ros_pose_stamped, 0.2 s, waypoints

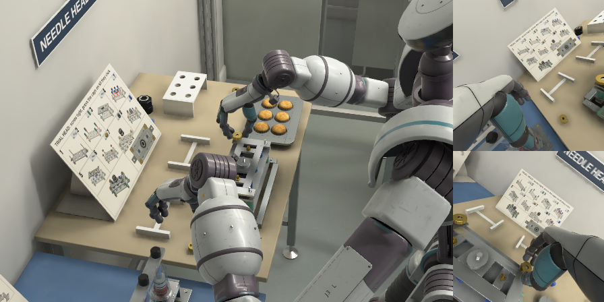R 577 -243 146, 1 -1 -100, 98 19 1, 24, tips 20 34 153, 33 79 155, 8 79 155. L 577 186 180, 0 1 -100, -99 11 0, 87, tips 22 -4 154, 33 -111 155, 9 -111 155. Base. Camera 41 1201 1349, 28 -72 -64, -94 -35 -3
right_pose: {position: {x: 0.5769, y: -0.2427, z: 0.1455}, orientation: {x: 0.635, y: 0.772, z: 0.001, w: 0.006}}
right_gripper: {position: 0.0244}
right_thumb: {thumb_x: 0.0203, thumb_y: 0.0341, thumb_z: 0.1535}
right_index: {index_x: 0.0334, index_y: 0.0793, index_z: 0.1554}
right_middle: {middle_x: 0.0085, middle_y: 0.0785, middle_z: 0.1549}
left_pose: {position: {x: 0.5765, y: 0.1862, z: 0.1800}, orientation: {x: -0.666, y: 0.746, z: 0.005, w: 0.002}}
left_gripper: {position: 0.0866}
left_thumb: {thumb_x: 0.0216, thumb_y: -0.0040, thumb_z: 0.1536}
left_index: {index_x: 0.0332, index_y: -0.1109, index_z: 0.1548}
left_middle: {middle_x: 0.0086, middle_y: -0.1110, middle_z: 0.1546}
base: {forward: 0.0000, left: 0.0000, turn_left: 0.000}

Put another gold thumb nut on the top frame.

right_pose: {position: {x: 0.5819, y: -0.2549, z: 0.1612}, orientation: {x: 0.645, y: 0.764, z: 0.002, w: 0.006}}
right_gripper: {position: 0.0408}
right_thumb: {thumb_x: 0.0214, thumb_y: 0.0268, thumb_z: 0.1534}
right_index: {index_x: 0.0334, index_y: 0.0881, index_z: 0.1545}
right_middle: {middle_x: 0.0085, middle_y: 0.0883, middle_z: 0.1543}
left_pose: {position: {x: 0.5758, y: 0.1562, z: 0.1424}, orientation: {x: -0.659, y: 0.752, z: 0.000, w: 0.002}}
left_gripper: {position: 0.0674}
left_thumb: {thumb_x: 0.0215, thumb_y: -0.0146, thumb_z: 0.1535}
left_index: {index_x: 0.0332, index_y: -0.1004, index_z: 0.1547}
left_middle: {middle_x: 0.0086, middle_y: -0.1001, middle_z: 0.1546}
base: {forward: 0.0000, left: -0.0001, turn_left: 0.000}
